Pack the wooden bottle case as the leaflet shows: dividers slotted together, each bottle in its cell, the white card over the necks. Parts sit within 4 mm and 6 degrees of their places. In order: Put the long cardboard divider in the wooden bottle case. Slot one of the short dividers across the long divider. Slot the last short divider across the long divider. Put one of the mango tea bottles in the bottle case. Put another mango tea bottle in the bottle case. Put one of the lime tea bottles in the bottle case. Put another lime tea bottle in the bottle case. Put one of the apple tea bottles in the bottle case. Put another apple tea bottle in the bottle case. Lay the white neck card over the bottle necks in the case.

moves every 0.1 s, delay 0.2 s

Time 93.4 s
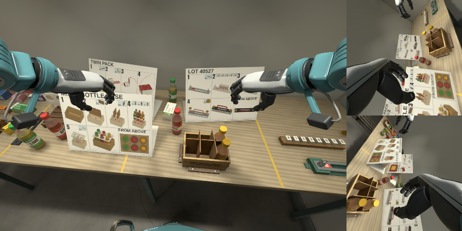C548 R552571330516594530420494560041t515519625i524575625m506575625e626545270 L445571330484594530421506439041t515482624i524425625m506425625e370539268 E500548

B531559531
B530558530
B528555529
B525550527
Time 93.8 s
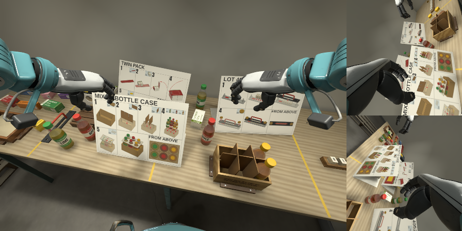C548 R552571330516594530420494560041t515519625i524575625m506575625e627545270 L445571330484594530421506439041t515482624i524425625m506425625e371539268 E500548

B522543524
B519536520
B515528515
B510518510
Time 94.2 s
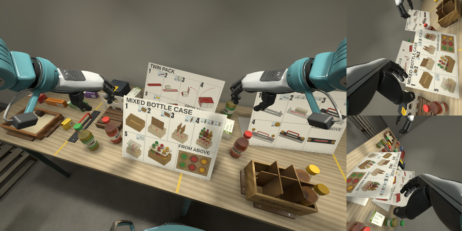C548 R553571330516594530420494560041t515519625i524575625m506575625e625545272 L445571330484594530421506439041t515482624i524425625m506425625e369539268 E500548

B505508505
hold
hold
hold
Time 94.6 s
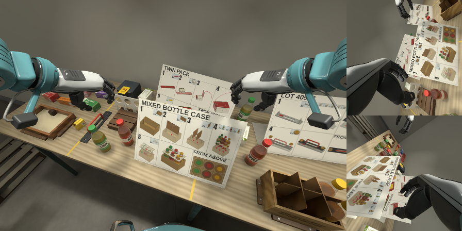C548 R553571330516594530420494560041t515519625i524575625m506575625e628545270 L445571330484594530421506439041t515482624i524425625m506425625e371539268 E500548

hold
hold
hold
hold
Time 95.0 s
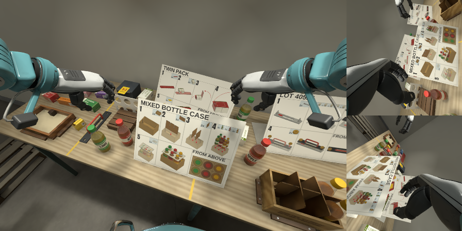C548 R552571330516594530420494560041t515519625i524575625m506575625e627545270 L445571330484594530421506439041t515482624i524425625m506425625e371539268 E500548

hold
hold
R510506512500502500500 L488511503500497500500
R520512524500504500500 L476522507499494500500
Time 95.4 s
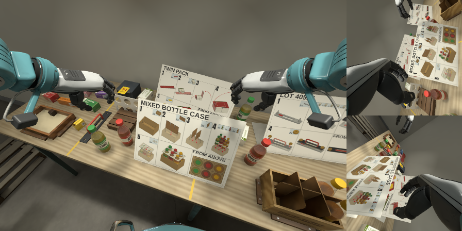C548 R552571330516594530420494560041t515519625i524575625m506575625e627545270 L445571330484594530421506439041t515482624i524425625m506425625e371539268 E500548

R527517533500505500500 L466530509499492499500
R529518537501505499500 L463533511499491499500
R531519538501506499500 L461535511499490499500
R532519538501506500500 L462535511499490499500
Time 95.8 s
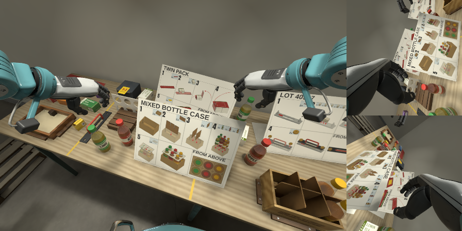C548 R559575338517594529423494564041t515519625i524575625m506575625e627546269 L437578332482594528425506434041t515482624i524425625m506425625e368541262 E500548

R532519539501506500500 L466536512499491500500
R531519539501506499500 L470536514499493500500
R531519539501506499500 L477535516500495500500
R531519538501506500500 L484532516500496500500
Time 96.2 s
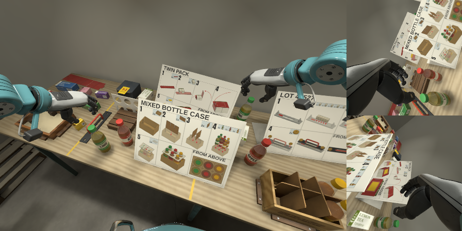C548 R572583354520594529429494570041t515519625i524575625m506575625e626549270 L421593337480595524435506424041t515482624i524425625m506425625e366544255 E500548

R531519538501506500500 L491528515
R530520538501506499500 L495523514
R528522537501505499500e485506520 L497514508
R524524534501505499500 L499506503
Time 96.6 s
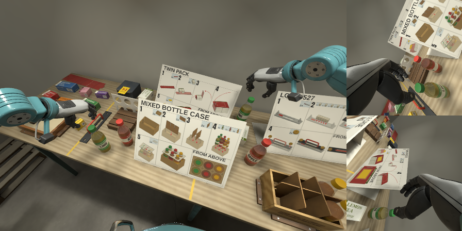C548 R587592372523593527436494576041t515519625i524575625m506575625e621554278 L414608344479595522440505420041t515482624i524425625m506425625e367548258 E500548

R518525530
R512526525501502500500
R508525520
R505523516
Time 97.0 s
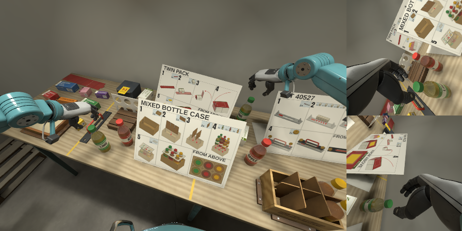C548 R596601384525593526440494580041t515519625i524575625m506575625e615556284 L413610345479595522440505420041t515482624i524425625m506425625e367549259 E500548

R503514509
hold
hold
hold
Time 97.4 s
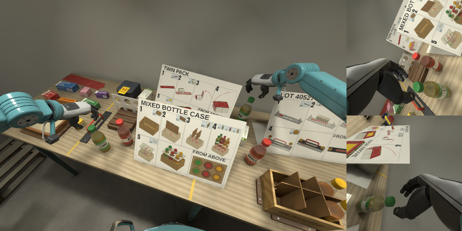C548 R598610391525593526440494580041t515519625i524575625m506575625e609560289 L413610345479595522440505420041t515482624i524425625m506425625e367549258 E500548

hold
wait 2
R500500501 L501500501
hold
hold
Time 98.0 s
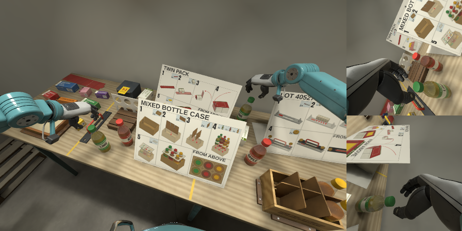C548 R598610391525593526440494580041t515519625i524575625m506575625e609560289 L413610345479595522440505420041t515482624i524425625m506425625e367549258 E500548

hold
hold
R500511500 L499511499
R499522501 L499522499
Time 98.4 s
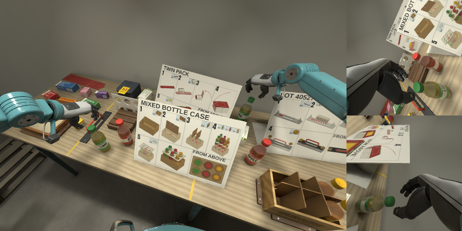C548 R598610391525593526440494580041t515519625i524575625m506575625e609560290 L413610345479595522440505420041t515482624i524425625m506425625e368549259 E500548

R499527501 L499526499
R499523500 L500522500
R501514499 L500514500
hold
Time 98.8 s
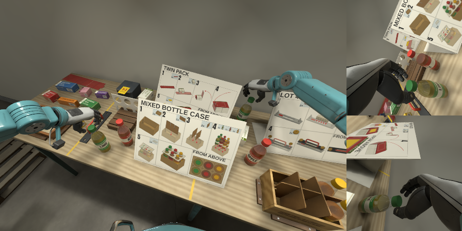C548 R598619391525593526440494580041t515519625i524575625m506575625e606564290 L413619345478595522440505420041t515482624i524425625m506425625e368552260 E500548

hold
hold
Rt500507500i500495500m500496500 Lt500495500i500504500m500505500
hold
Rt500507500i500495500m500496500 Li500504500m500505500
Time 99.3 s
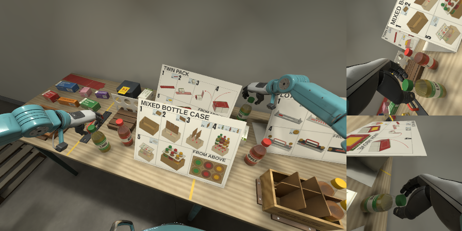C548 R598620391525593526440494580039t515520625i524573625m506574625e606565290 L413621345479595522440505420039t515481624i524426625m506426625e369552260 E500548

Rt500505500i500495500m500496500 Lt500496500i500504500m500505500
Rt500505500i500495500m500496500 Lm500505500
Rt500500499i500495500m500496500 Lt500497500i500504500m500505500
Ri499500500m500496500 Lt500496500i500504500m500505500
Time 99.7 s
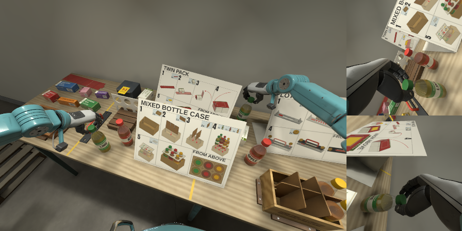C548 R598620391525593526440494580027t515526625i524568625m506569625e606565290 L413620345479595522440505420029t515476624i524431625m506433625e368552260 E500548

Rm500496501 Lt500501500i500504500m501500500
Rm500496500 Li500501500m500499500
Rt500502500i500498500m500500499 Lt500494499m500503499
Rt500507499i500495499m500498498 Lt501488498i499503499m500506498
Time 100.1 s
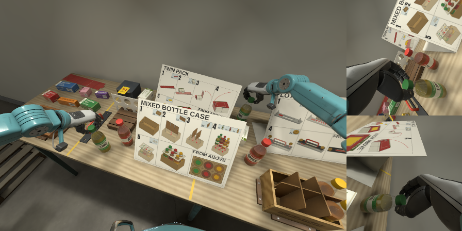C548 R598620391525593526440494580026t515525624i524567626m506565626e606565290 L413620345479595522440505420026t515476624i524435625m507435626e368552260 E500548

Rt501511498i500494498m500497498 Lm500506498
R500491500t501509498m500496499 L500492500i499505499m500506498e499494500
R499475500t501509498m500496499 L500477499t500491498m499507498e497488497
R499458500t501510498i499494499m500496499 L500461498t500490498
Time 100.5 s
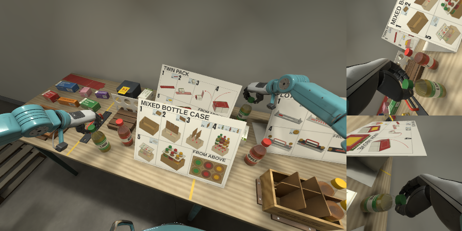C548 R598620391525593526440494580024t515527624i524566625m506565625e606565290 L413620345479595522440505420024t516473624i523434625m507435625e368552260 E500548

R499449496t501511497i499493499m500495498 L501453494t500488497i500506498
R499445493t501513497e514475495 L504451489t500486496m500507497
R498444491i499492498m500494498e514474493 L507451484500501500500i499506498
R497444489t500514497i498491498m499493498 L514453482500503500500t500486496
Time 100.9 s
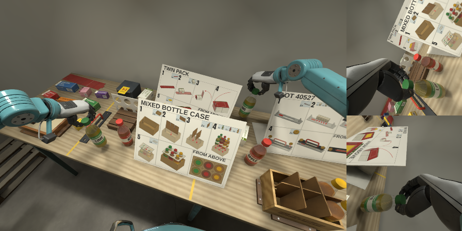C548 R598603390526593526440494580023t516527624i524566626m507565625e610559289 L413605343479595522440505420023t516474624i524435625m506436626e367547257 E500548

R495444487 L524456483500505500500
R491446483500499500500 L534461486500508500500
R486451477500498500500 L540465489500510500500
R479459470499496500500 L542467490500511500500
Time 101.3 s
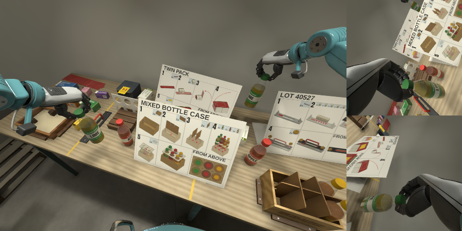C548 R596581386526593527440493580023t515527624i524566626m506564625e615549286 L421586337480595524436505424023t515473624i523435625m506436625e366543254 E500548

R472467464499495500500 L542468490500511499500
R468474460500494500500 L538472491500510499500
R466478459500494500500 L530477493500508500500
R466480458499493501500e509491487 L520484495500505500500
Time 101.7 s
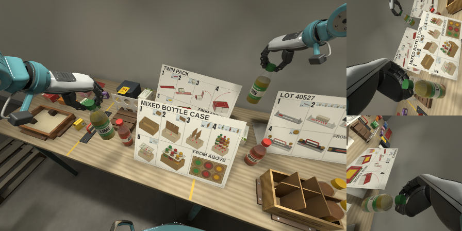C548 R587565373524593528436494577023t515527625i524565626m506564625e619544281 L438573333484595527425506434023t515473624i523435625m506436625e368541262 E500548

R465481458499493501500e508490488 L509492497
R465481458499493500500
R464481458499493500500
R465480458500494501500
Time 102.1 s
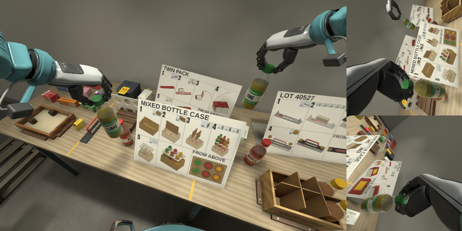C548 R571556353522593530428494569023t515527625i524565626m506564625e624540275 L445568331485595528421506439023t515473624i523435625m506436625e371539269 E500548

R465480458500494501500
R468482462499494500500
R473485469499495500500
R482490480499496501500
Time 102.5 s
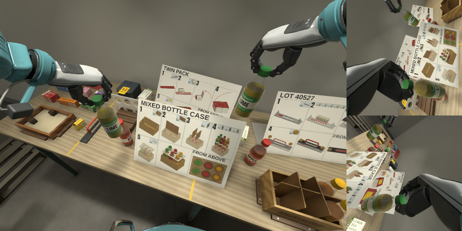C548 R558549338519593532423494564023t515527625i524565626m506564625e624537275 L445568331486595528421506439023t515473624i523435625m506436625e371539269 E500548

R492495491
L501499500
hold
hold
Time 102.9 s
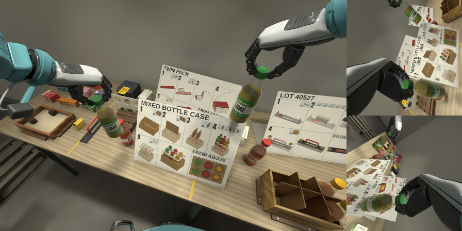C548 R552546331517593532421494561023t515527625i524565626m506564625e623535277 L445568331486595528421506439023t515473624i523435625m506436625e371539269 E500548

B499499500
B496495496
B490486489
B482476480
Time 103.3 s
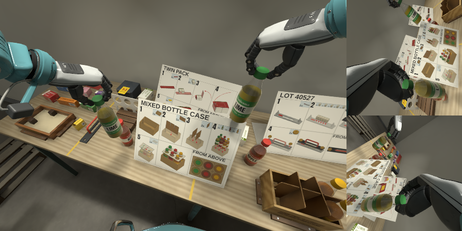C548 R552546331517593532421494560023t515527625i524565626m506564625e623535277 L445568331486595527421506439023t515473624i523435625m506436625e372539269 E500548

B474467473
B468460467
B464455463
B462452460
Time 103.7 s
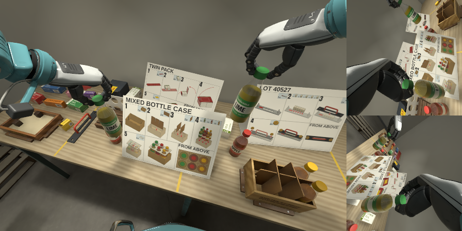C548 R552546331517593532421494561023t515527625i524565626m506564625e623535277 L445568331486595527421506439023t515473624i523435625m506436625e371539269 E500548

B460451459
B460451459
B462453461
B467458465
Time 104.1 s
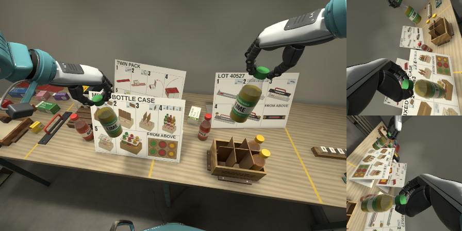C548 R552546331517593532421494560023t515527625i524565626m506564625e622535277 L445568331485595527421506439023t515473624i523435625m506436625e371539269 E500548

B472464470
R497499501500500499500t501515496m501495498 B478472476
B485480484
B492490492
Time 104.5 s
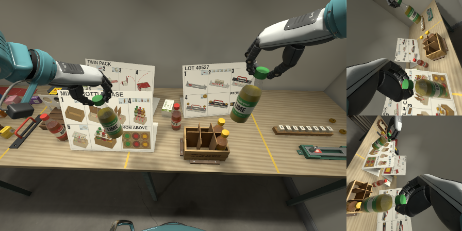C548 R552546331517593532421493560023t515527625i524565626m506564625e620535279 L445568331485595528421506439023t515473624i523435625m506436625e369539269 E500548

hold
hold
hold
hold
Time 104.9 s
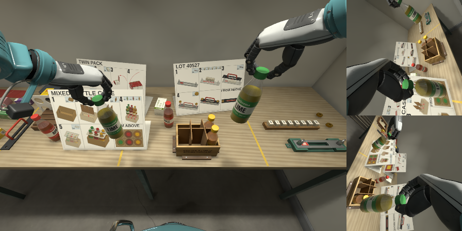C548 R552546331517593532421494560023t515527625i524565626m507564625e622535277 L445568331485595528421506439023t515473624i523435625m506436625e371539269 E500548

hold
Lt499486496m500508497
hold
hold
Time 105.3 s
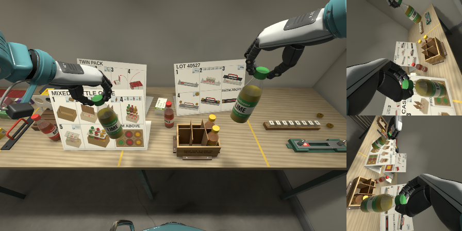C548 R552546331517593532421494560023t515527625i524565626m507564625e622535277 L445568331485595528421506439023t515473624i523435625m506436625e371539269 E500548

hold
L503499500
L517499506
L533500512500499500500
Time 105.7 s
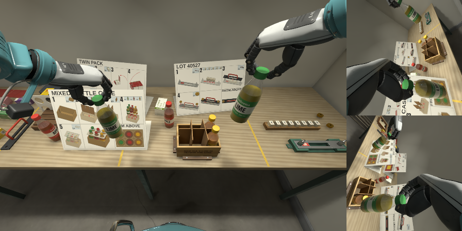C548 R552546331518593532421494560023t515527625i524565626m507564625e622535277 L445568331486595528421506439023t514473624i523435625m507436625e371539269 E500548

L546500517
L552500518500499500500
L554500518
L553499519501499500500e547497541
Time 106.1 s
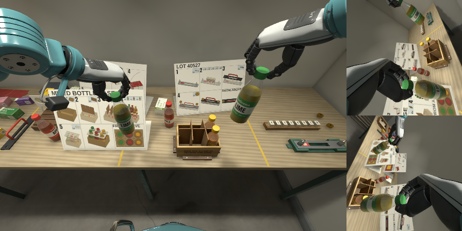C548 R552546331518593532421494560023t515527625i524565626m507564625e622535277 L459569337485595527422505438023t514473624i523435625m507436625e379539281 E500548

L553500519501499500500t502486497i500505499e547493535
L553500519501499500500
L554500519500499500500
L554499519
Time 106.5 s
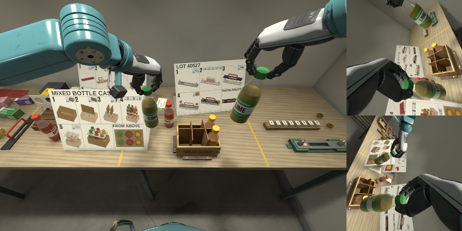C548 R552546331518593532421494561023t515527625i524565626m507564625e622535277 L482569345484595527422505437023t515473624i524435625m507436625e398538299 E500548

L553500519501499500500
L551502518501499499500
L541511515501499499500
L529521511
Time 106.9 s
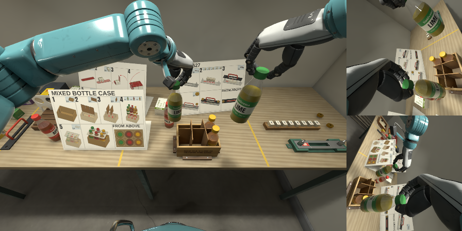C548 R552546331518593532421494561023t515527625i524565626m507564625e622535277 L504570353484595526424505436023t515473624i524435625m507436625e420537309 E500548

L515528506
L504527502e502513500
L499517500500500500500e499506500
L499506499
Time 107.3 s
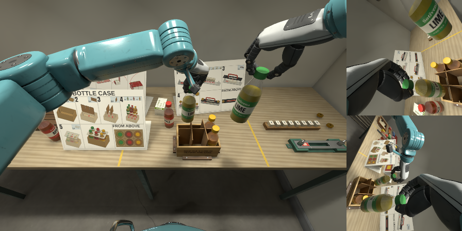C548 R552546331518593532421494560023t515527625i524565626m507564625e622535277 L515580357484595527424505435023t515473624i524435625m507436625e433542311 E500548

L500500499
hold
hold
hold
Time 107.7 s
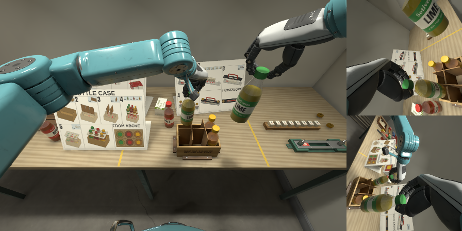C548 R552546331518593532421494560023t515527625i524565626m507564625e622535277 L514582356484595527424505435023t515473624i524435625m507436625e433543311 E500548

hold
hold
hold
L495501504498500499500
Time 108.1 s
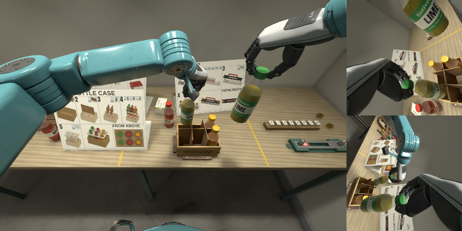C548 R552546331518593532421494560023t515527625i524565626m507564625e622535277 L514582356484595527424505435023t515473624i524435625m507436625e433543311 E500548

L492505508497500498500
L493510507497500498500
L498514502
L500517499500500500500
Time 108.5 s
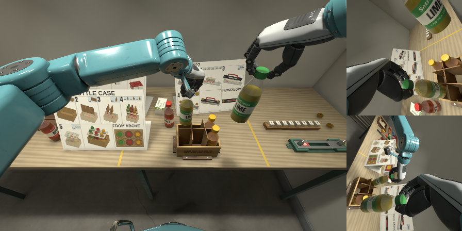C548 R552546331518593532421494560023t515527625i524565626m507564625e622535277 L512583358485596524424505435023t515473624i524435625m507436625e432544311 E500548

L501520499
L501524499
Rt502515496m499495498 L500527499
L500528498
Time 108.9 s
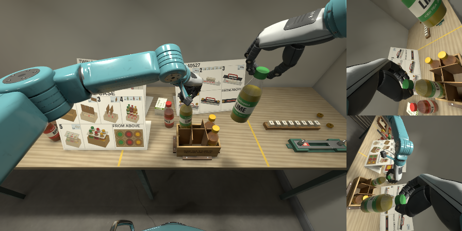C548 R552546331518593532421494560023t515527625i524565626m507564625e622535277 L512591359486596523424505435023t515473624i524435625m507436625e431548310 E500548

L500528499e501513498
L500529499e502512498
L500530500
L500529500
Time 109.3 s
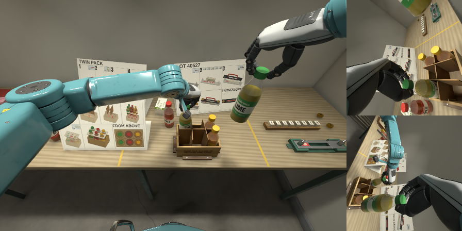C548 R552546331518593532421494560023t516527625i524566626m506564625e622535277 L512605358486596523424504435023t515473624i524435625m507436625e431555309 E500548

L500527500
L500521500
L500516499
L500508499
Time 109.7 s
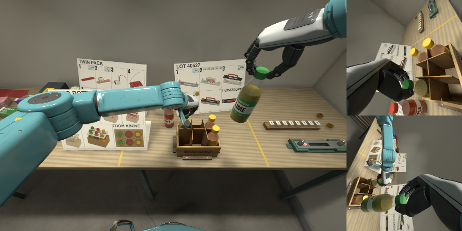C548 R552546331518593532421494560023t516527625i524566626m506564625e622535277 L512615358486596523424504435023t515473624i524435625m507436625e432560308 E500548

hold
hold
hold
L499500500t501489497i499504499m499506498
Lt500496499i500501499m500502499
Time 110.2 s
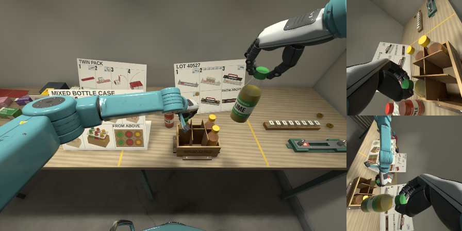C548 R552546331518593532421494560023t516527625i524566626m506564625e622535277 L512619358486596524424505435023t515473624i524435625m507436625e433563307 E500548

L500500500t500501500i500499500m500499500
Lt500501500i500499500
Lt500502500i500498500m500498500
Lt500502500i500498500m500498500
